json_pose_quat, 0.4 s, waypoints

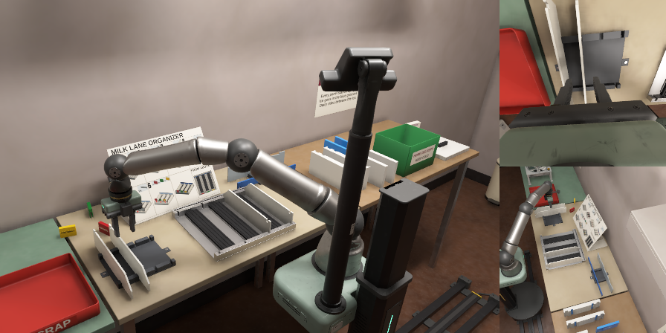R 470 532 138, 0 0 -100, 0 -100 0, 40. Base. Camera -598 903 917, 70 -56 -45, -61 -79 5
{"arm": {"position": [0.470, 0.532, 0.138], "rotation": [0.000, 1.000, 0.001, 0.001], "gripper": 0.040}, "base": [0.000, 0.000, 0.000]}

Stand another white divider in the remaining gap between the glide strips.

{"arm": {"position": [0.470, 0.532, 0.053]}}
